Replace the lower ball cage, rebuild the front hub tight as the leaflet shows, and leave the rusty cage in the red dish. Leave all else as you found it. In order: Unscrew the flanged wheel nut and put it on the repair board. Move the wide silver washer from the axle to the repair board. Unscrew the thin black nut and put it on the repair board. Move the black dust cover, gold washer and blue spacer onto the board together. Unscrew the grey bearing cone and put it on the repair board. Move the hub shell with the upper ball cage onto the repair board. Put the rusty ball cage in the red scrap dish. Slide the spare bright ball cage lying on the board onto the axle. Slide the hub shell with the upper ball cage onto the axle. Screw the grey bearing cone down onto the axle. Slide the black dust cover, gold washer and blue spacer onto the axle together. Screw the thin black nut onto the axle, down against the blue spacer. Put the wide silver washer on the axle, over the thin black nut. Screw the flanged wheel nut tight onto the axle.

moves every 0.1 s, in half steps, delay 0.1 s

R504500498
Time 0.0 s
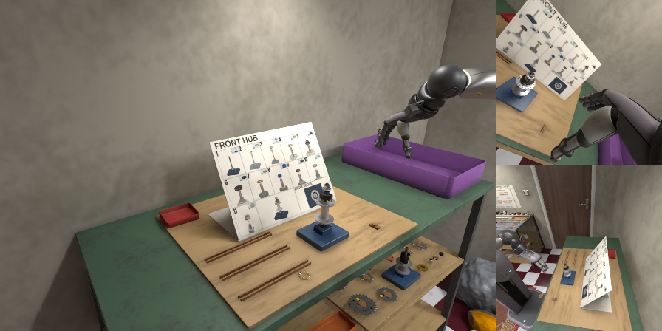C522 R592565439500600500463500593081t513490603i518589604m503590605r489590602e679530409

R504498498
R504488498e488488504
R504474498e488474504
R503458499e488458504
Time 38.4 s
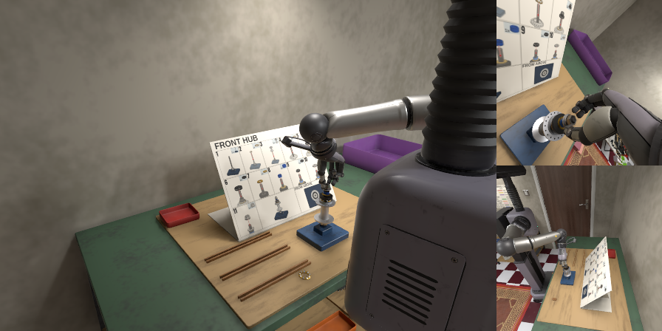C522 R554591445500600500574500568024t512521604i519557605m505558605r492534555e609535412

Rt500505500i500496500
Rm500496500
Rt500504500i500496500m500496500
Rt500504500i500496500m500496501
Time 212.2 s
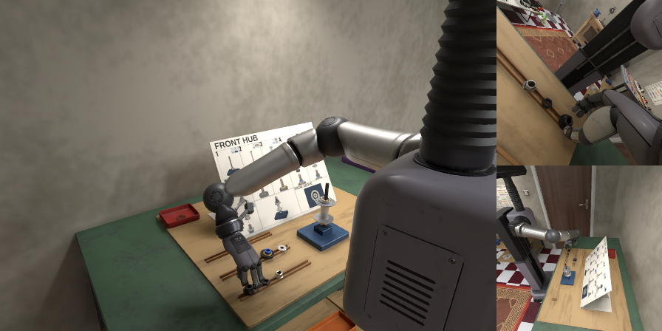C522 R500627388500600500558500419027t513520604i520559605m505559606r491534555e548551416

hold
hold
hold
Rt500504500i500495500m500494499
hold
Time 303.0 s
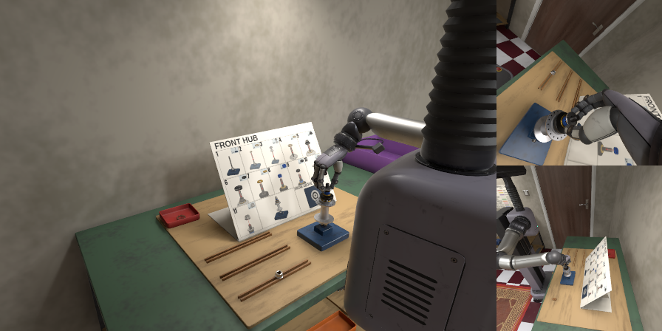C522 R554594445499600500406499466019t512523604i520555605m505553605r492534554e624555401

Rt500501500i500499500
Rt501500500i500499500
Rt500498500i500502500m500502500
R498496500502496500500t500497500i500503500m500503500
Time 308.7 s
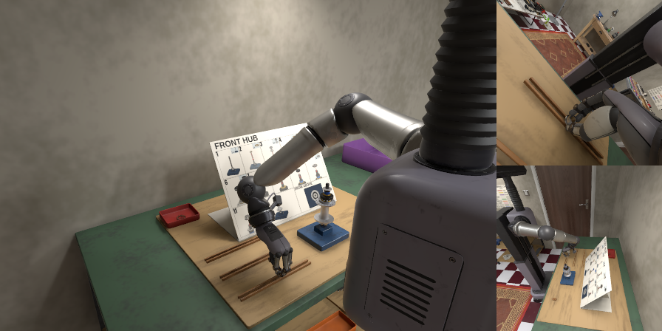C522 R518626401500600500558500418009t512527605i520549607m505549605r492534551e560536419

R537412544t502507498m500498499
R548400557500498500500
R554392562t503508498i499493498r500500499
R556388564e583466493
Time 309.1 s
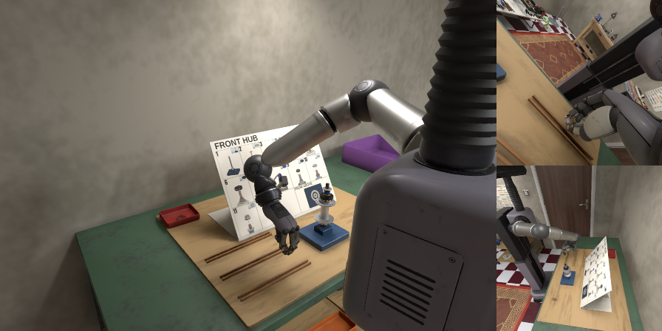C522 R524612409499600500558500419008t512528604i521549606m505548605r492535550e572528419

R556388564i498493498r500501499
R556388564500498498500r500501499
R560394568
R563402574
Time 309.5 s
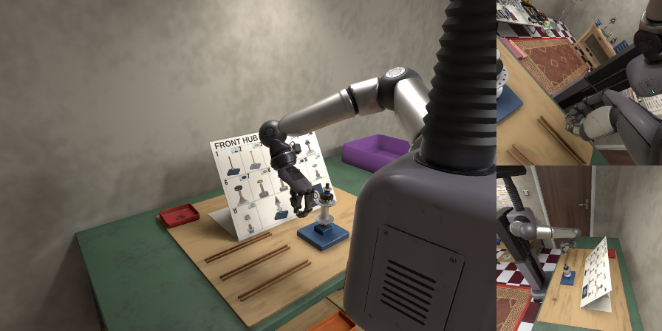C522 R534593420499600499559500419008t512528605i521549606m505548605r492536549e584523417

R571424585
R578454593
R578482593500498498500
R569500583
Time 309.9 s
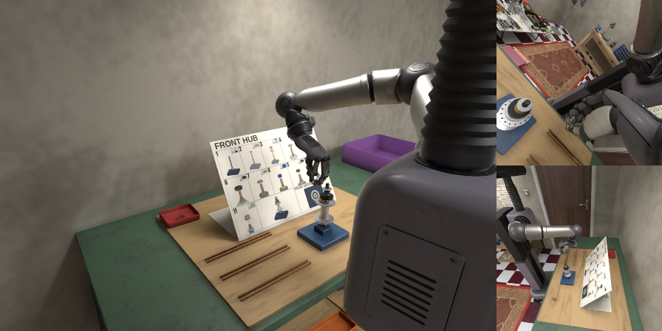C522 R546581435499600499559500419008t513528605i520550606m505548605r492536548e592523416

R550504559
R528504532
hold
hold
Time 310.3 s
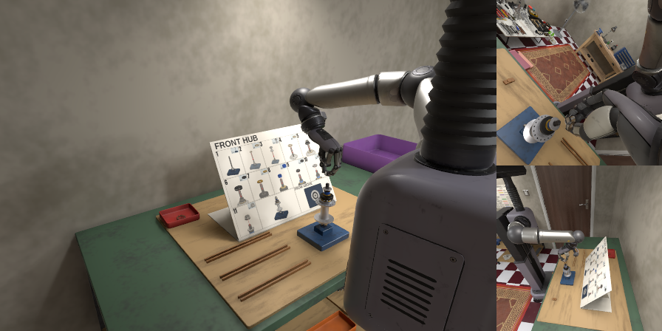C522 R554582444500600499560499420008t513528605i520550606m505548605r492536548e593524416

R500500498
hold
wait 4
R498508498
R498516498
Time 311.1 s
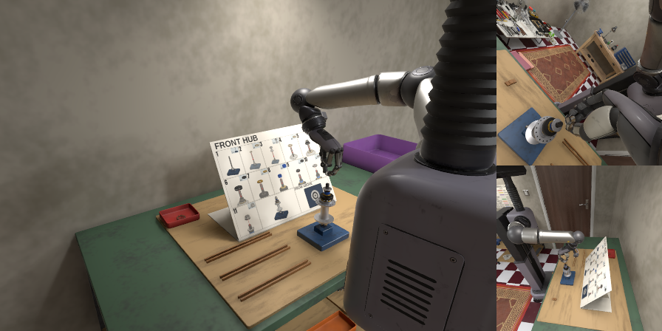C522 R554582444500600499560499420008t513528605i520550606m505548605r492536548e593524416

R496526498
R496528498
R496528498
R498524498
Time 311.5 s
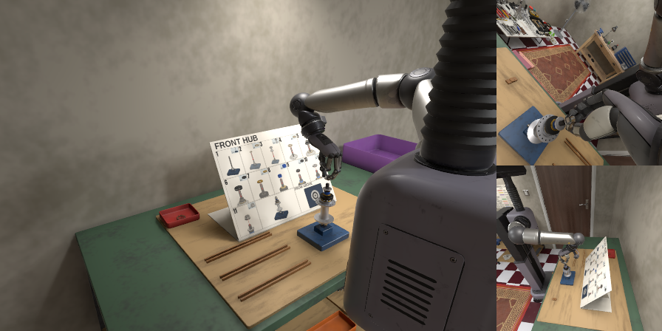C522 R554586444500600499560499420008t513528605i520550606m505548605r492536548e592525416

R498520498
R500516498m500500501
R500514498
hold
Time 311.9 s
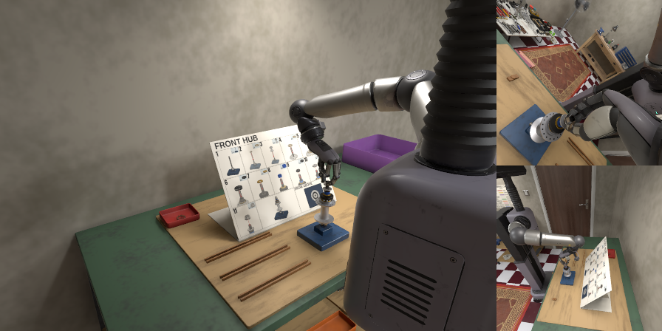C522 R554590444500600499560499420008t513528605i520550606m505548605r492536548e591526417

R498504498
hold
hold
R498500498502522500500t503510497i498491497m500499499
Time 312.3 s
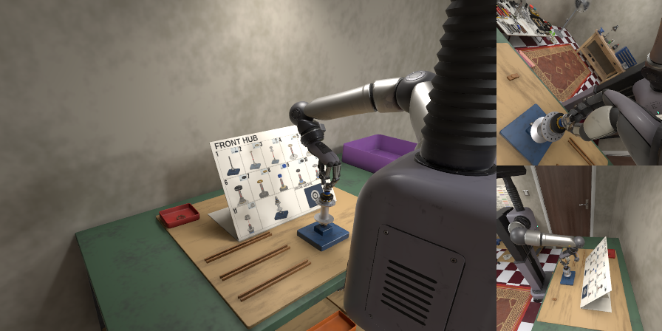C522 R554591444500600499560499420008t512528605i520550606m505548605r492536548e591526417

R498500498502548500500t503512497i498490497m500498499r500500499e518514499
R500500500502584500500t503512496
R500500500500612500500t503512496
R502500500500628500500i498490496
